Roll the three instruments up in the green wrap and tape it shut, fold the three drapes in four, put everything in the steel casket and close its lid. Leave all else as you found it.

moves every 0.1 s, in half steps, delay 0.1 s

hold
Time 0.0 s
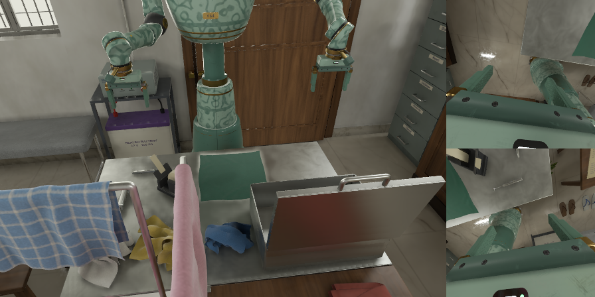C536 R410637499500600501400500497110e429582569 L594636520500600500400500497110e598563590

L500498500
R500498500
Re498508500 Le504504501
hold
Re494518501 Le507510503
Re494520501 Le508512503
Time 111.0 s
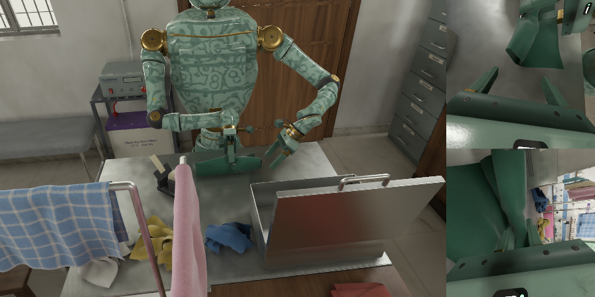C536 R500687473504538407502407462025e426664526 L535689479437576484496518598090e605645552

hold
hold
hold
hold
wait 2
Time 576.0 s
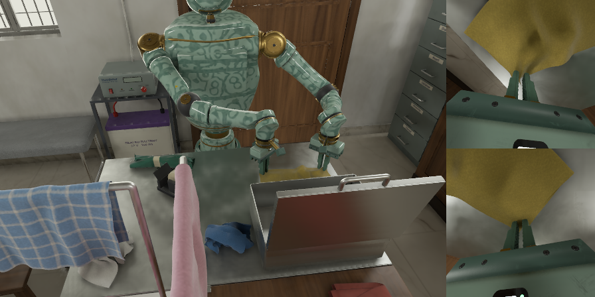C536 R530697473501600498431500428003e463637502 L586697477500600500424500565003e603653546

R500504502500500500497 L498504500502500500497
hold
R500504500502500500500
L500504502
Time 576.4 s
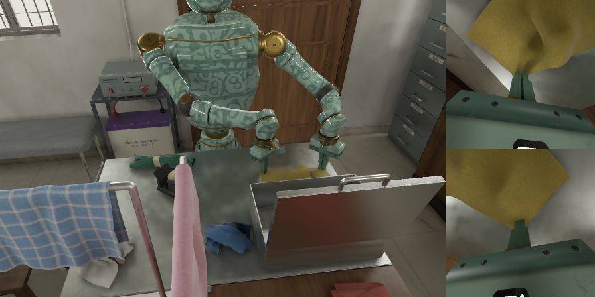C536 R530697473501600498431499428000e463637502 L586697477500600500424500565002e603652546

hold
L500504502500500500504
hold
hold
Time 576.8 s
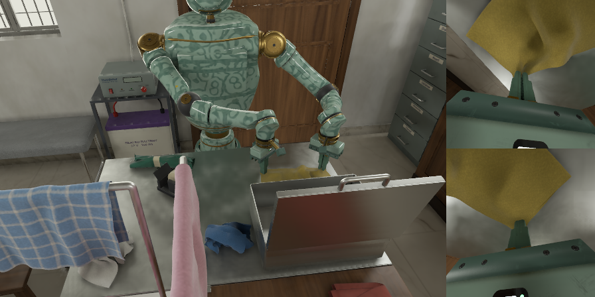C536 R530697473501600498431500428000e463637502 L586697477500600500424500565002e603652546

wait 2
R498496500e495490491
R500490502500502500510
R503486504500512500508
R507486507500522500504e503486493
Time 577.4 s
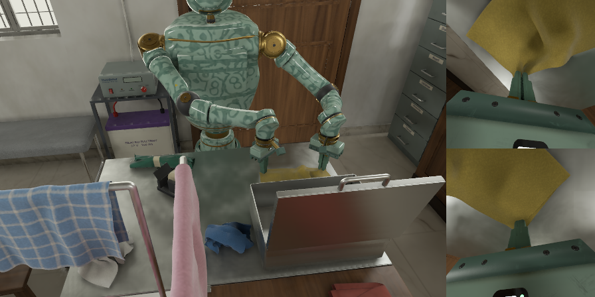C536 R530696473501600498431500428000e463635501 L586697477500600500424500565002e603653546

R507488507500526500500e502468488
R505488507502526500513e501456482
R503492504502520500500e500462486
hold
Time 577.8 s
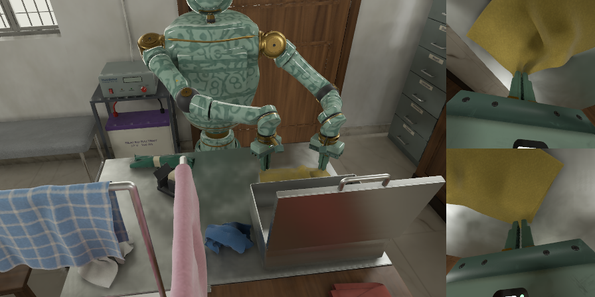C536 R531693474501600498419500442006e463629499 L586697477500600500424500565002e603652546

R500498500
R500498500500500500500
hold
hold
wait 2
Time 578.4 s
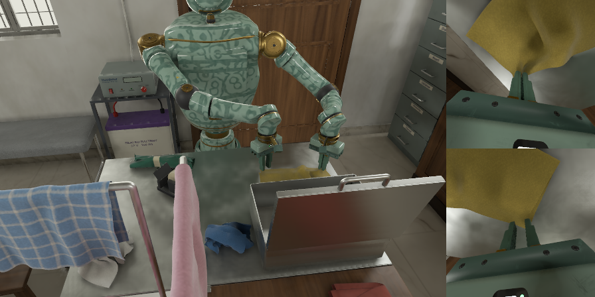C536 R531693474501600498416500445019e463627498 L586697477500600500424500565002e603653546

R498500500 L498504500
R494500501 L494504501 B500502500
R488500500 L488504500 B499505500
R486500498 L484504498 B499508500
R481500497 L480504499 B499510500
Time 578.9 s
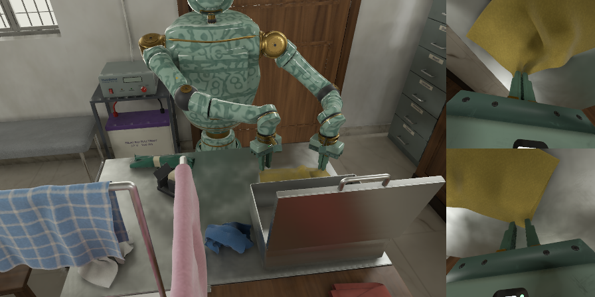C536 R531693474501600498416500445019e463627497 L586697477500600500424500565002e604653546

R477500495 L477504497 B498512500
R473500494 L473504496 B498513500
R473498496 L471504496 B498514500
R471500496 L469504496 B498515500
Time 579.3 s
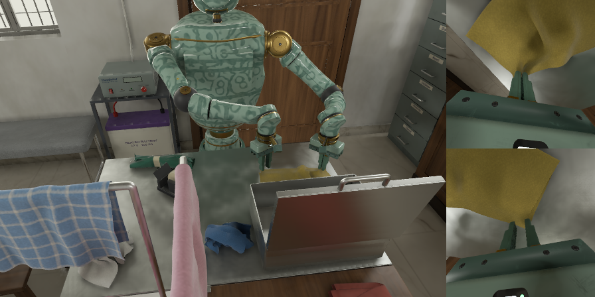C536 R531693474501600498416500445019e462628495 L586697477500600500424500565002e608653544

R471500496 L469504496 B498515499
R471500496 L471504496 B498514500
R473500496 L473504496e484512490 B498513500
R477500495 L475504498 B499512500
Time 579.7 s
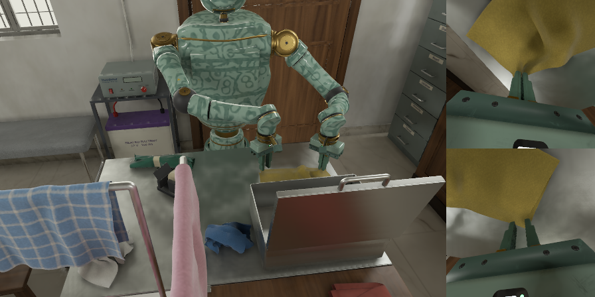C536 R531693474501600498416500445019e461628493 L586697477500600500424500565002e612654543

R481500497 L480504499 B499510500
R486500498 L484504498 B499508500
R488500498 L488504500 B499506500
hold
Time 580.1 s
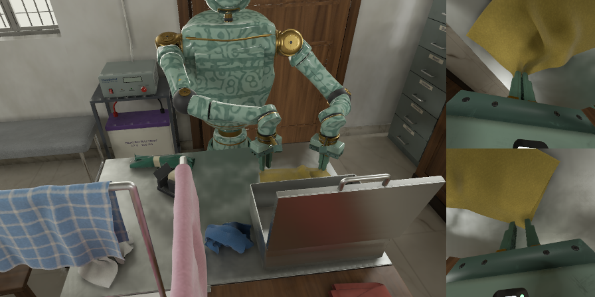C536 R531693474501600498416500445019e461629493 L586697477500600500424500565002e615655541

L498504500
hold
hold
R500500500500502500503 L500500500
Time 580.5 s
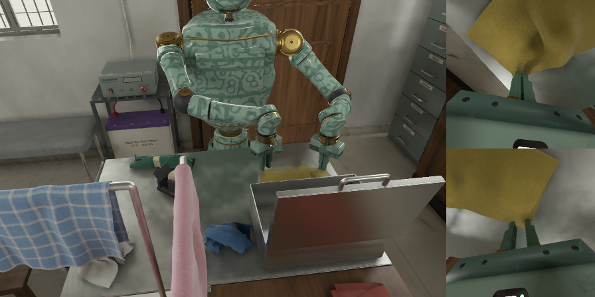C536 R531693474501600498416500445019e462629493 L586697476500600500424500565002e615655541

R502500502500514500500
R505500503500526500504
R505500507502532500500
R505500507502534500503
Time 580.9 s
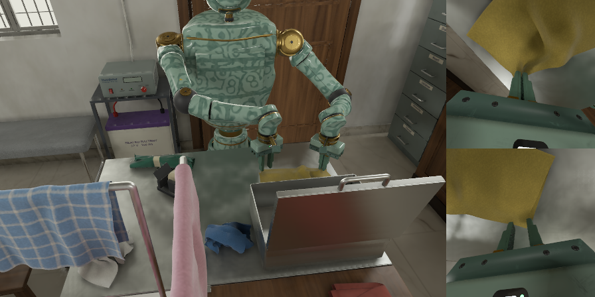C536 R532693474501600498411500454026e462628493 L586696476500600500424500565002e615655541

R505500505500532500500
R505500505500532500503
R505500505502532502500
R505502503502530502500
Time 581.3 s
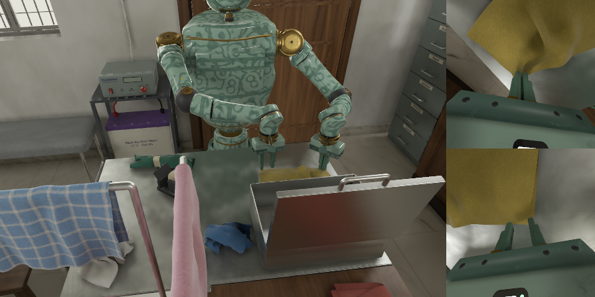C536 R533693476500600499402500481032e463627493 L586696476500600500424500565002e615655541

R503506504500520500500
R500508502
R500512500
R500512500
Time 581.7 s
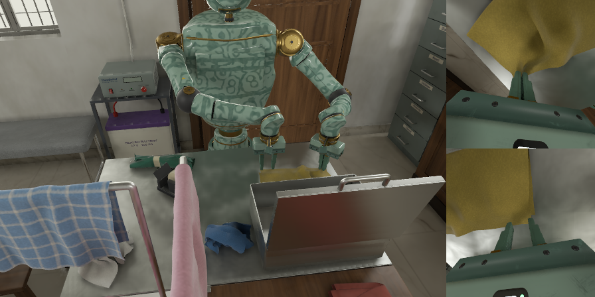C536 R534695476500600500400500493032e465628493 L586696476500600500424500565002e615655541

hold
hold
R500500500
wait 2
R500502502
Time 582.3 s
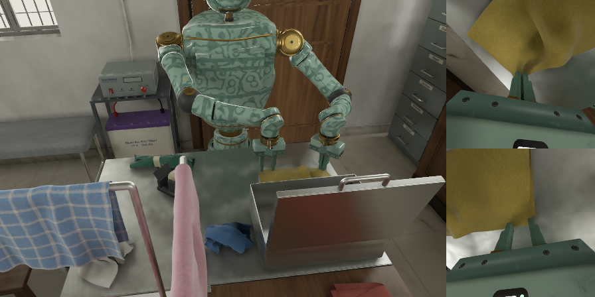C536 R534696476500600500400500492032e465629494 L586696476500600500424500565002e615655541

hold
R500504500
R500504500
R498504500
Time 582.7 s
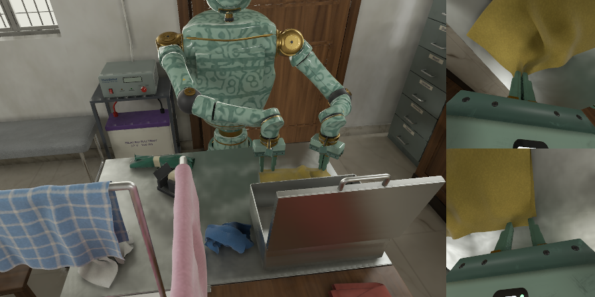C536 R534697476500600500400500492032e465629494 L586696476500600500424500565002e615655541

R498504500500500500495
hold
hold
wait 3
R500504500500500500497
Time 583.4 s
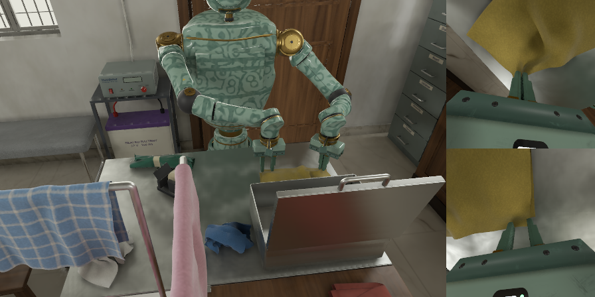C536 R534697476500600500400500492027e465629494 L586696476500600500424500565002e615655541

hold
R500504500502500500495
hold
R498504502500500500497
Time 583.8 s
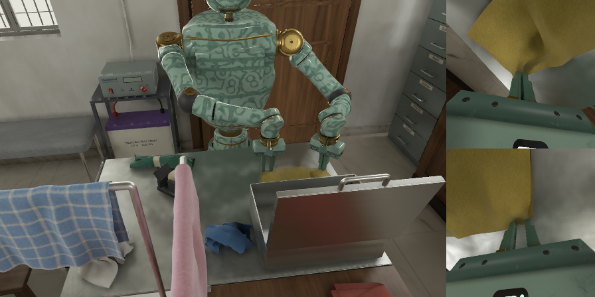C536 R534697476500600500400500492019e465629494 L586696476500600500424500565002e615655541

hold
R500504500500500500495
hold
R500504500500500500497
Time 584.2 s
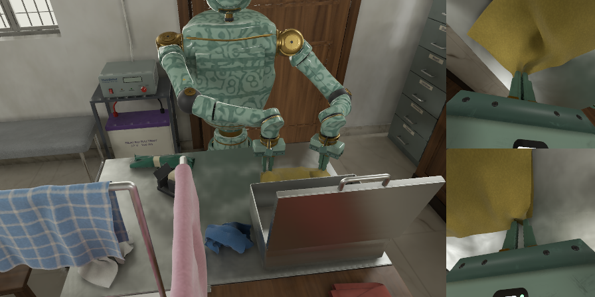C536 R534697476499600500400499492012e465629494 L586696476500600500424500565002e615655541

hold
R498504502502500500497
hold
R498502500500500500497
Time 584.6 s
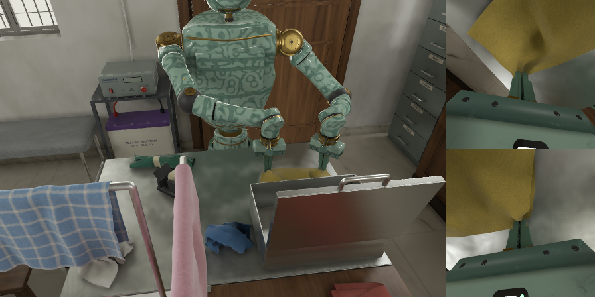C536 R534697476499600499400499492002e465629494 L586696476500600500424500565002e615655541

R498504500
hold
R500504500500500500504
hold
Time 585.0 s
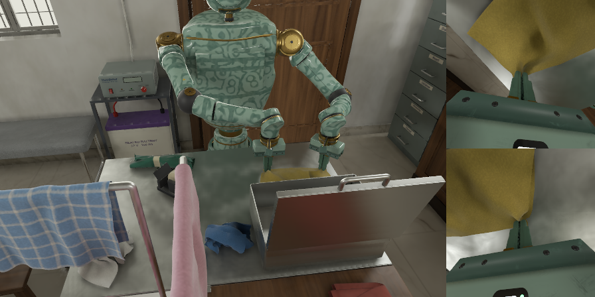C536 R534697476500600500400500492002e465629494 L586696476500600500424500565002e615655541

hold
hold
hold
R498484498499498496500 L502482498496502503500
R499466496497496492500 L503464495492506503500
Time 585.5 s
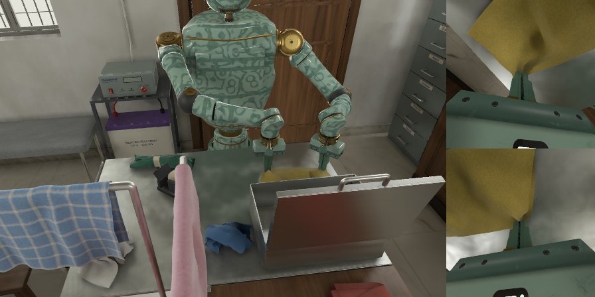C536 R534697476500600499400500492002e465629494 L586696476500600500424500565002e615655541

R499456496495494493500 L503458493492508503500
R499454496493494493500 L503456493493508505500
R505444491493494491500 L507446493493510505500e516478498
R512436488493492491500 L513436492493512505500e520472495
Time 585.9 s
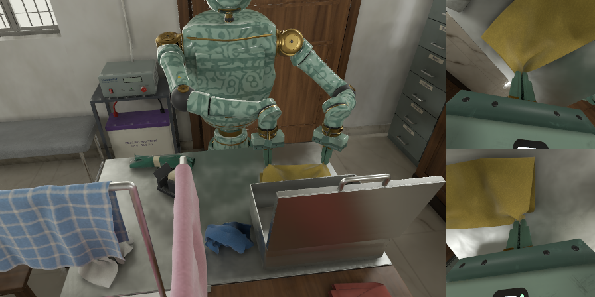C536 R534687475506600495401506488002e461625491 L587687475497600494428502569002e619651541

R514432488493490491500 L513432492493514505500e521468495
R514432488493490491500 L515430492490516503500e521466495
R514432488492490489500 L515430492490514503500e520466495
R515432490490490489500 L513430494493514505500e520466495
